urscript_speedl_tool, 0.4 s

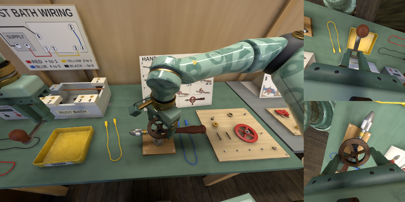R 29 337 215, -1 100 0, -65 0 76, 91. L -310 242 183, 0 100 -1, -100 0 -9, 23. Base. Head -12 44. Camera 475, 0 70 72, 100 0 0

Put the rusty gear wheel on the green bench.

speedl(in_tool([0.014, 0.093, -0.073, 0.00, 0.00, 0.06]), a=5) # right
rq_move(67) # right
speedl(in_tool([0.000, 0.000, 0.000, 0.00, 0.00, 0.00]), a=5) # left
rq_move(222) # left
set_base([0.000, 0.000, 0.000])
set_head([0.00, 0.00])
